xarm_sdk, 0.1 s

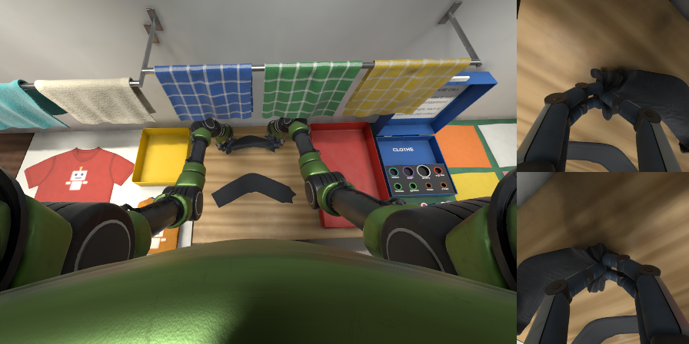R 605 -82 43, 0 0 -100, -42 -91 0, 0, tips 0 -6 142, 12 8 144, -12 8 144. L 584 158 43, 0 0 -100, 50 -87 -1, 0, tips 0 6 142, 12 -9 144, -12 -10 145. Base. Head 0 69. Camera 91 0 955, 36 0 -93, 0 -100 0
right.set_servo_cartesian([604.6, -81.8, 43.0, 179.9, 0.0, -24.9])
right.set_gripper_position(0)
right.move_thumb(0.0, -5.9, 141.6)
right.move_index(11.5, 7.8, 144.2)
right.move_middle(-11.5, 7.7, 144.3)
left.set_servo_cartesian([583.9, 157.9, 43.0, -179.7, 0.1, 29.8])
left.set_gripper_position(0)
left.move_thumb(0.0, 6.4, 142.0)
left.move_index(11.5, -8.5, 144.3)
left.move_middle(-11.5, -9.8, 145.1)
base.move(0.0, 0.0, 0.0)
head.move(0.0, 68.7)

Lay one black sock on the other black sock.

right.set_servo_cartesian([577.0, -82.1, 49.7, 179.9, 0.1, -24.9])
right.move_thumb(0.0, 3.6, 137.2)
right.move_index(11.5, -1.7, 140.2)
right.move_middle(-11.5, -1.7, 140.3)
left.set_servo_cartesian([557.5, 155.9, 49.6, -179.6, 0.2, 29.8])
left.move_thumb(0.0, -4.5, 136.9)
left.move_index(11.5, 0.9, 140.2)
left.move_middle(-11.5, 0.8, 140.6)
base.move(-0.1, 0.0, 0.0)
head.move(0.1, 68.6)
